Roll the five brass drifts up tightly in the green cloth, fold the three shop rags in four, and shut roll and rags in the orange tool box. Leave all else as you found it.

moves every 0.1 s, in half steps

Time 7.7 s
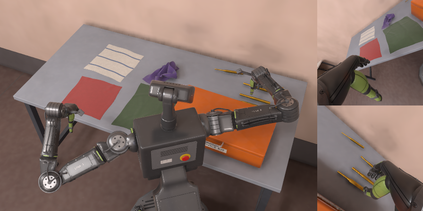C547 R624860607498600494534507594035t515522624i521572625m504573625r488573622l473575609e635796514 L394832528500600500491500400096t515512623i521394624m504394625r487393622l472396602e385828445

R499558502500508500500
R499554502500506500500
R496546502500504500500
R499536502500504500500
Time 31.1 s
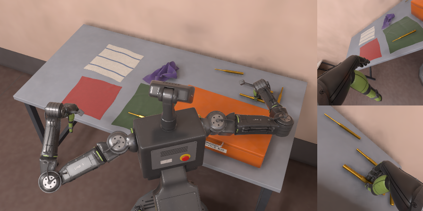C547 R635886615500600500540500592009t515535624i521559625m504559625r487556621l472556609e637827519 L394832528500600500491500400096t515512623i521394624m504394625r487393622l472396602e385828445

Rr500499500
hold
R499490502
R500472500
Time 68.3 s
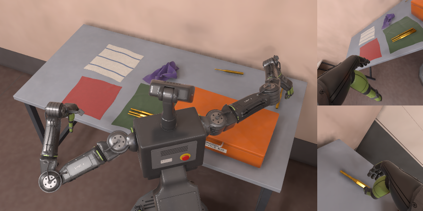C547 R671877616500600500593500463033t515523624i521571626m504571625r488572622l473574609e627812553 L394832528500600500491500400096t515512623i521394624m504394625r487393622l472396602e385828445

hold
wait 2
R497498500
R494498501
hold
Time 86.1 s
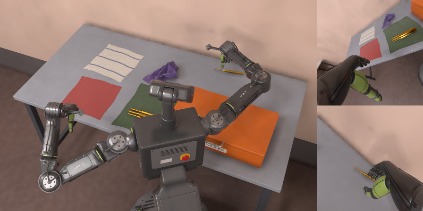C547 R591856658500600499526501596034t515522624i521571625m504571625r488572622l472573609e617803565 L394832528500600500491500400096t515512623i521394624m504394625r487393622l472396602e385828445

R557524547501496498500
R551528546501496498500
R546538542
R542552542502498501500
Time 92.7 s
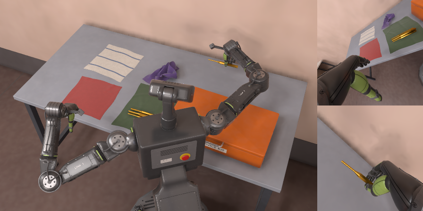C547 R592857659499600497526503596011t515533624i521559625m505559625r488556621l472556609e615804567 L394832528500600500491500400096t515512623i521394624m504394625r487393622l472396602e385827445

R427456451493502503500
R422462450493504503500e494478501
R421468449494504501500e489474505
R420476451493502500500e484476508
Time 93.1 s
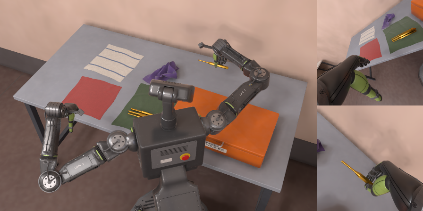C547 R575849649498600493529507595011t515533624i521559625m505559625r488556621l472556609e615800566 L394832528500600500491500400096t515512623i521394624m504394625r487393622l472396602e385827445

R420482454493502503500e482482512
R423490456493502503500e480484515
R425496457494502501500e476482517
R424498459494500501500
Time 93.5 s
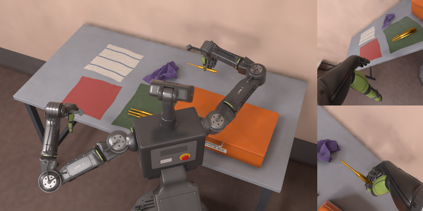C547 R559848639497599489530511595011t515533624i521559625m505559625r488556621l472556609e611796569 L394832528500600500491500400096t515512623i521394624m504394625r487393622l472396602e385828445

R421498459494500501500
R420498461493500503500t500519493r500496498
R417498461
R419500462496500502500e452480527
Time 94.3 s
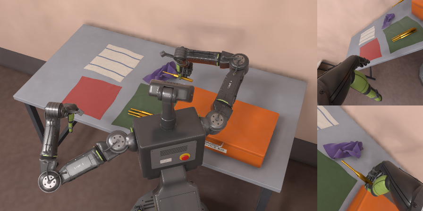C547 R523848622494598482531519593011t515533624i521559625m505559625r487555621l472556609e592790580 L394832528500600500491500400096t515512623i521394624m504394625r487393622l472396602e385827445

R427498458e441482517
R427502454494500501500e440482516
R427502451493500503500e438488515
R426508448493500503500e438496515
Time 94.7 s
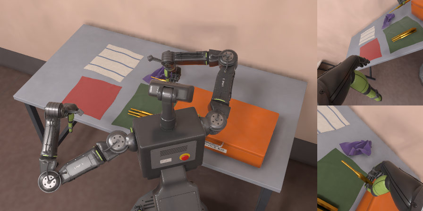C547 R507849612493597478531523592011t515533624i521559625m505559625r487555621l472556609e579787584 L394832528500600500491500400096t515512623i521394624m504394625r487393622l472396602e385827445

R430516446493500503500e436500514
R431524444493500503500e438504512
R433528446492500504500e436508511
R440532446492500504500
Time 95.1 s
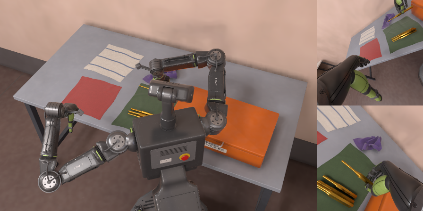C547 R491855600491596473530528591011t515533624i521559625m505559625r487555621l472556609e565788587 L394832528500600500491500400096t515512623i521394624m504394625r487393622l472396602e385828445

R448534449493500503500
R457544453493500503500
R463550459493500503500
R473554466
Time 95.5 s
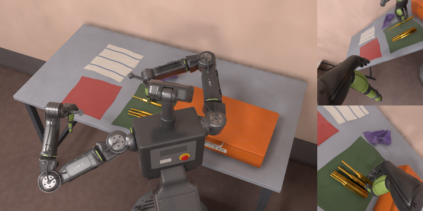C547 R481865590490595469530533590011t515533624i521559625m505559625r487555621l472556609e554793588 L394832528500600500491500400096t515512623i521394624m504394625r487393622l472396602e385827445

R481554475497500500500
R489544480
R493532485498500503500e484514501
R499516492
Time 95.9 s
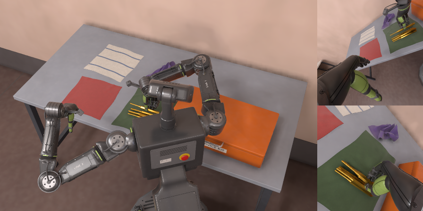C547 R479874586489594467530534589011t515533624i521559625m505559625r487555621l472556609e549798589 L394832528500600500491500400096t515512623i521394624m504394625r487393622l472396602e385827445

hold
hold
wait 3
R504498501t499519494m500496498
hold
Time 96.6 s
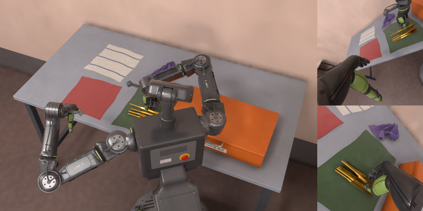C547 R479874586489594467530534589011t515533624i521559625m504558624r487555621l472556609e549798589 L394832528500600500491500400096t515512623i521394624m504394625r487393622l472396602e385828445

hold
hold
R502500501
R502506501
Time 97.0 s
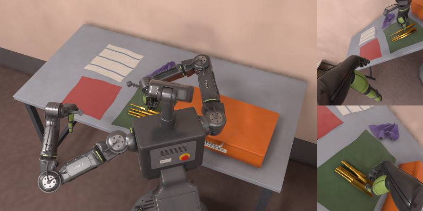C547 R479875587489594467530534589011t515533624i521559625m504558624r487555621l472556609e549798589 L394832528500600500491500400096t515512623i521394624m504394625r487393622l472396602e385828445

R501512498500498500500
R501516498
R501514498
R500512500
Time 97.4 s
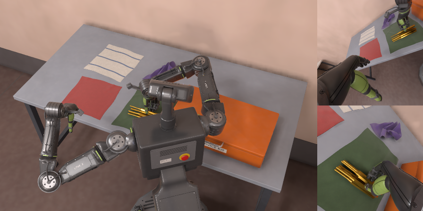C547 R479879586489594467529534589011t515533624i521559625m504558624r487555621l472556609e549801590 L394832528500600500491500400096t515512623i521394624m504394625r487393622l472396602e385828445

R500508500500498500500
R503506500
hold
R503498500
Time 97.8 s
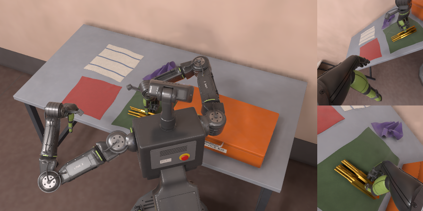C547 R479880586490594467528534590011t515533624i521559625m504558624r487555621l472556609e548802590 L394832528500600500491500400096t515512623i521394624m504394625r487393622l472396602e385828445

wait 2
Rt499510497i500493498m500498499r500499500
Rt499500500i500499500m500499500r500499500
Rt500498500i500502500m500502500r500502500l500502500
Rt500496500i500504500m500504500r500504500l500505500
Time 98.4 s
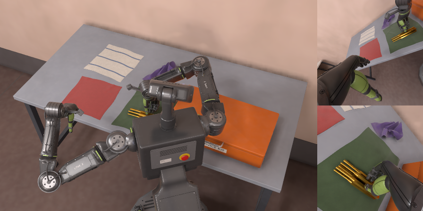C547 R479880586490594467528534590013t515532624i521560625m504559624r487556621l472557609e548802590 L394832528500600500491500400096t515512623i521394624m504394625r487393622l472396602e385828445

Rt501493500i500508500m500507500r500509500l500511500
Rt500495500m500506501r500510500
Rm500505501l500509500
hold
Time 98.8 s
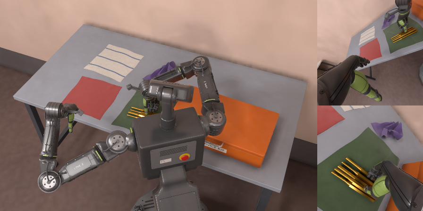C547 R479880586490594467528534590026t515526625i521567625m504566625r487567621l472568609e548802590 L394832528500600500491500400096t515512623i521394624m504394625r487393622l472396602e385828445

Rr500502501
hold
hold
hold
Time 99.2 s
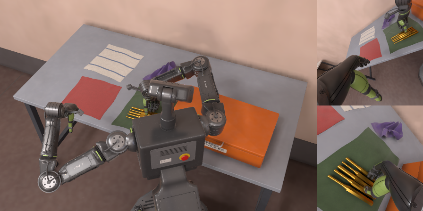C547 R479880586490594467528534590026t515526625i521567625m504567625r487568622l472570609e548802590 L394832528500600500491500400096t515512623i521394624m504394625r487393622l472396602e385828445

R501496498i500501500m500501500
R503482500t500491500i500510500m500510500r500509500l501510500
R503462500
R504440501503496500500
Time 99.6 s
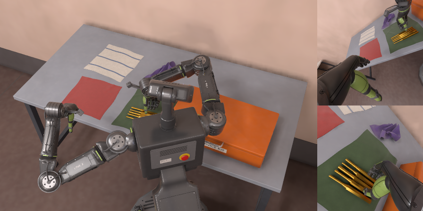C547 R479874586490594467528534590042t515519625i521576626m504576625r487576622l473579609e549800590 L394832528500600500491500400096t515512623i521394624m504394625r487393622l472396602e385828445

R510426500506494499500l500502500
R524418497510490497500e522444486
R541418494512486496500e540442484
R555426492512486496500e553450484
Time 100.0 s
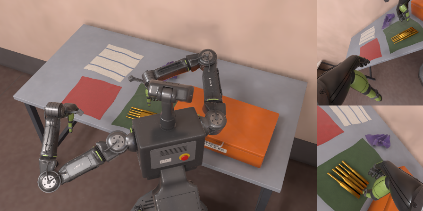C547 R485857586494596474521526594045t515517625i521577626m504577625r487577622l473580609e555789587 L394832528500600500491500400096t515512623i521394624m504394625r487393622l472396602e385827445

R564436489511486498500e561458482
R566450486511484498500
R566462483510484497500
R565472480508482499500
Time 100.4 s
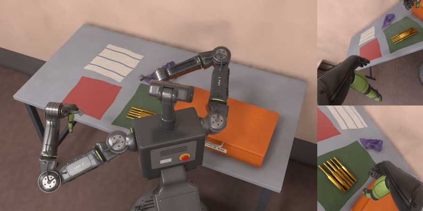C547 R499848583498598482510519598045t515517625i521577626m504577625r487577622l473580609e569782583 L394832528500600500491500400096t515512623i521394624m504394625r487393622l472396602e385828445

R569476478508480499500
R577480474508480499500
R581482472508482499500
R574488474507484500500
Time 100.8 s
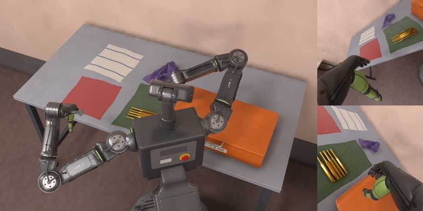C547 R515844577500599488496512599045t515517625i521577626m504577625r487577622l473580609e587781578 L394832528500600500491500400096t515512623i521394624m504394625r487393622l472396602e385828445

R564492479506486499500e573508466
R541494487
hold
hold
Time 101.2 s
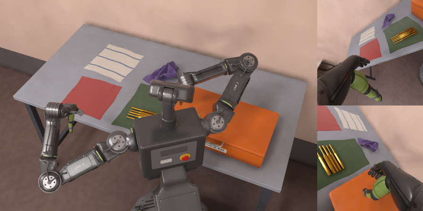C547 R522843575501600490491510599045t515517625i521577626m504577625r487577622l473580609e598782573 L394832528500600500491500400096t515512623i521394624m504394625r487393622l472396602e385828445

R500500503
hold
hold
hold
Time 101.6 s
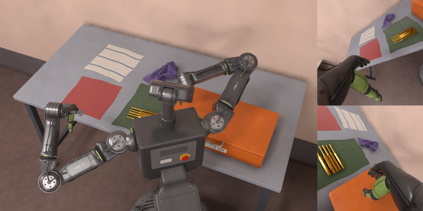C547 R522843575501600490491510599045t515517625i521577626m504577625r487577622l473580609e598783573 L394832528500600500491500400096t515512623i521394624m504394625r487393622l472396602e385828445

R502500501500498500500
B500502497
B498508490
R500498500 B496518480
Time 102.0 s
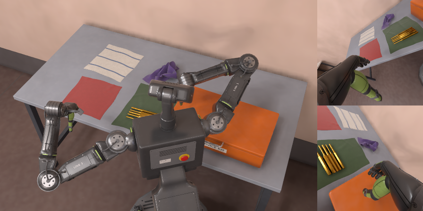C547 R523843574501599490492510599045t515517625i521577626m504577625r487577622l473580609e598783571 L394832530500600500489500401096t515512623i521394624m504394625r487393622l472396602e383828446

B495528469
B494537458
B492544449
B492550443
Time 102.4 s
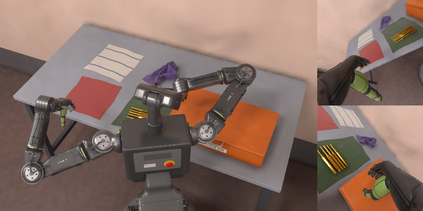C547 R517843564500600490506510599045t515517625i521577626m504577625r487577622l473580609e593782554 L384832538500600500476500403096t515512623i521394624m504394625r487393622l472396602e365828455

B492555437
B491559432
B490560430
B491561429
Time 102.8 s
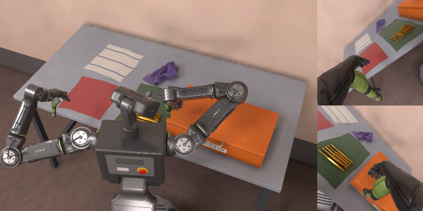C547 R509843551498600490526510596045t515517625i521577626m504577625r487577622l473580609e581783526 L372832552500600500456500410096t515512623i521394624m504394625r487393622l472396602e338828475

B491561430
B491560432
B492555437
B492549443
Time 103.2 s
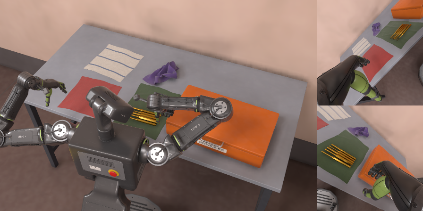C547 R497843541496600491544510589045t515517625i521577626m504577625r487577622l473580609e563783502 L363832569500600500439500420096t515512623i521394624m504394625r487393622l472396602e314828500

B493543450
B494535459
B495527469
B496517480
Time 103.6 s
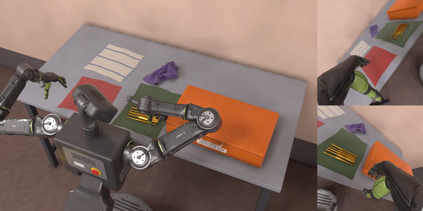C547 R490843536495600492554510584045t515517625i521577626m504577625r487577622l473580609e550783488 L361832580500600500431500428096t515512623i521394624m504394625r487393622l472396602e303827519

B498508491
hold
hold
hold
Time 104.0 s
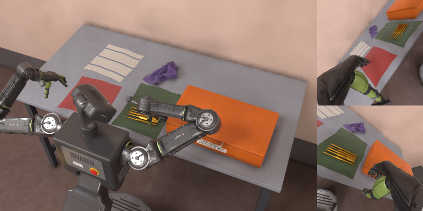C547 R490843536495600492555510583045t515517625i521577626m504577625r487577622l473580609e548783486 L361832580500600500430500429096t515512623i521394624m504394625r487393622l472396602e301827521

hold
hold
hold
hold
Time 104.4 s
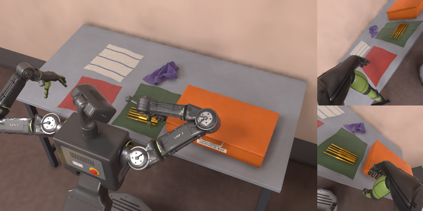C547 R490843536495600491555510583045t515517625i521577626m504577625r487577622l473580609e547783487 L360832580500600500430500429096t515512623i521394624m504394625r487393622l472396602e301828521

hold
R499500504500498500500t500506500i500495500m500495500r500494500l500496500 L516500502t500491501i500509501m500509500r500510500l500507504
R496502509501496498500 L533504506t500489501i500512501m500512500r500512500l500509505
R495504518503494500500t500506500i500495500m500495500r500494500l500496500 L550508508500498500500t500487501i500513501m500512500r500512500l501509504
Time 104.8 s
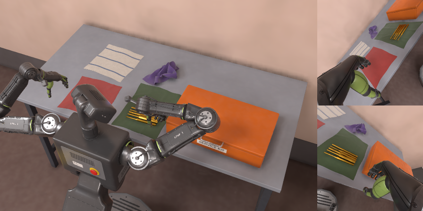C547 R489843537496600492553509584036t515522625i521573626m504573625r487572622l473576609e547782488 L365833581500600500430500428083t515503624i521405625m504403625r487403622l472403606e301826522

R492506521503492500500t500504500i500495500m500495500r500496500l500496500 L562510509t500488500i500511500m500512500r500512500l501510504
R492508521503490500500t501505499i500497499m500498499l500495500 L566514510500498500500t500488500i500511500m500512500r500512500l500508503
R492510521503490500500t500502500i500497500m500497500 L567516508t500488500i500510500m500512500r500512500l500517502
R491510520503490500500t501507498i500496499m500498499 L564516506500498500500t500488500i500511500m500512500r500512500l500512500
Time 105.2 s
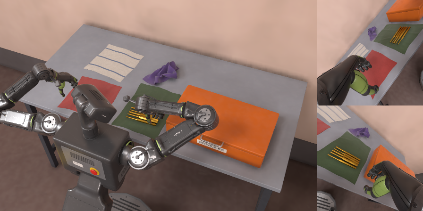C547 R487845542497600494547507588028t515526624i521569625m504569625r487569622l472571609e546784492 L379836583500600500431500427055t515488624i521418626m504418625r488418622l473419610e303821531

R492512519506490499500t500499500i500501500m500501500 L563518505t500489500i500512500m500512500r500512500l500509499
R493514517506492499500i500501500m500499500 L563520505t500491500i500512500m500512500r500511500l500508499
R493514517503492500500m500500501 L561520504501498498500t500492500i500506500m500505500r500505500l500505500
R493514517503490500500 L559522500t500497500i500504500m500504500r500504500l500505500
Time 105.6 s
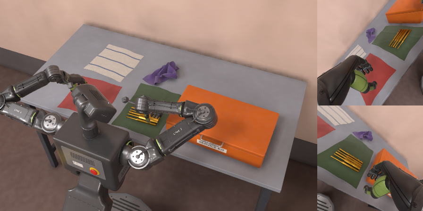C547 R485848547498600496541505591028t515526624i521569625m504569625r487569622l472571609e545785496 L392841585500600500432500426032t515477625i521430626m504430625r488429622l473428609e306816542

R494516515504490498500 L557522499502498501500t500497500
R494518513504490498500 L557524496502498501500t500495499i500505499m500503499l500501500
R494518513504490501500 L558524494500498500500t500499500i500501500m500501500
R494518513504492501500 L555524492t500499500i500499500
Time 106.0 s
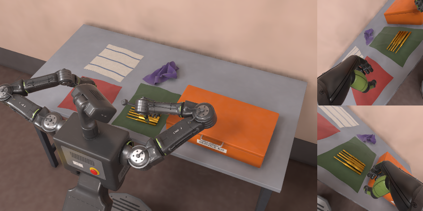C547 R484853550499600499534502594028t515525624i521569625m504569626r487569622l472571609e545788499 L404846584499600500433499426026t515474624i521433625m504432625r488431622l472429609e313812553

R493518510503492500500 L551526490501498498500t500501500i500498500e532482542
R493520510503492500500 L550528488501496498500e538484544
R496522509503494500500 L548528487e539490545
R496524509500494500500 L548532485498498499500
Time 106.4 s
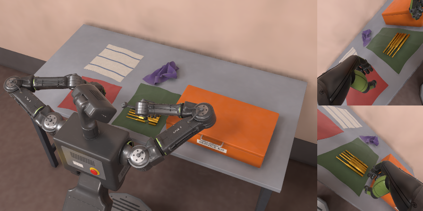C547 R482857553500600500529500596028t515525624i521569625m504569626r487569622l472571609e545791501 L415853582500600500435500424028t515475624i521432625m504432625r488431622l472429609e321809563

R494526508500494500500 L548534487
R494528508e496512517 L546536486500498497500
R495530507502496501500e498514513 L546538486498498496500
R495532507502494501500e499520512 L546540483498498496500
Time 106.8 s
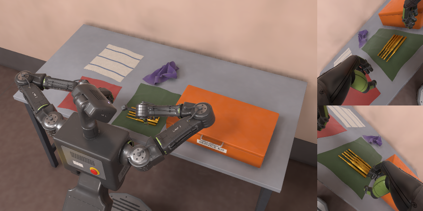C547 R481864555500600500526500597028t515525624i521569625m504569626r487569622l472571609e544794505 L425862580502600498436500423028t515475624i521432625m504432625r488431622l472429609e331809572

R497536505500494500500 L546542483498498499500
R497536505500494500500 L543544484498496499500
R495536504500494500500 L540544484
R496532502 L536540484501498498500
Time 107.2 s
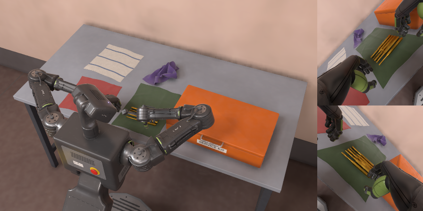C547 R480872557500600500521500598028t515525624i521569625m504569626r487569622l472571609e544800507 L434871577503600497437499422028t515475624i521432625m504432625r488431622l472429609e343813580

R496528502502496501500 L530532485500498497500
R497522500 L522526489
R498514499500498500500 L515518493
R498506499 L506508495
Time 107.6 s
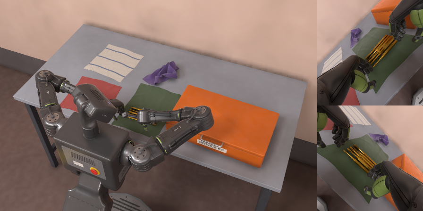C547 R480877557500600500520501598028t515525624i521569625m504569626r487569622l472571609e544804509 L439877575504600496438499422028t515475624i521432625m504432625r488431622l472429609e350818583

R500500500 L502500497
L500498497e502492501
hold
hold
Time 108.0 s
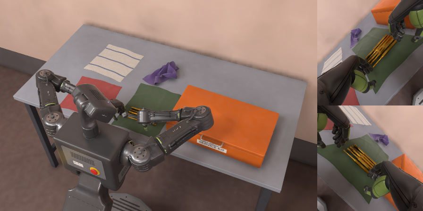C547 R480877557500600500520500598028t515525624i521569625m504569626r487569622l472571609e544804509 L439877575504600497438500422028t515475624i521432625m504432625r488431622l472429609e350817583

hold
hold
hold
R497498498 L500496497
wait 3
R500504497 L500502497
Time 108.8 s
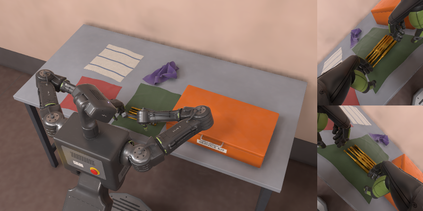C547 R479877557500600500520500598028t515525624i521569625m504569626r487569622l472571609e544804509 L439877575504600497438500422028t515475624i521432625m504432625r488431622l472429609e350817583

R500508497503500500500 L500508497501500498500
R500514497e499504504 L500514497
R499516494503500500500 L500516497503500500500
R498518496 L501518496504500498500
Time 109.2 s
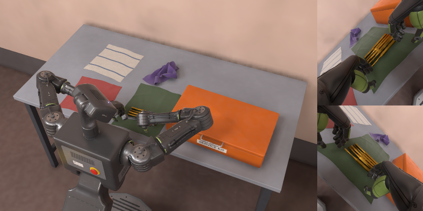C547 R479880557500600501519499598028t515525624i521569625m504569626r487569622l472571609e543806510 L439880574504600498438501422028t515475624i521432625m504432625r488431622l472429609e350819583

R499520494503500500500 L501518496
R500518497 L501518496501500498500
R498518496503500500500 L501518496501500498500
R500516497503500500500 L500516497
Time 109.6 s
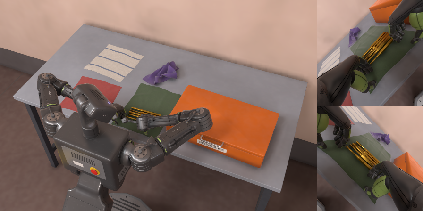C547 R479885556501600503519497598028t515525624i521569625m504569626r487569622l472571609e543810511 L439885574506600499438503422028t515475624i521432625m504432625r488431622l472429609e351822583

R501514496 L500512497501500498500
R500508497503500500500 L500508497
R500506497 L500506497503500500500
hold
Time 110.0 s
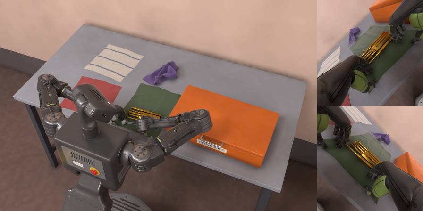C547 R479886556501600505519495598028t514526624i521569625m504569626r487569622l472571609e543812511 L439886574507600500438504422028t515475624i521432625m504432625r488431622l472429609e351824583

hold
Rt501499501
Lt501501501
Rt501503501i500496500m500494500r500494500l500495500 Lt500497501i500504500m500505500r500505500l500505500
Rt500504500 L500504500
R502506501t500504500i500496500m500494499r500494500l500495500 L500506503t500495500i500504500m500505500r500505500l500505500
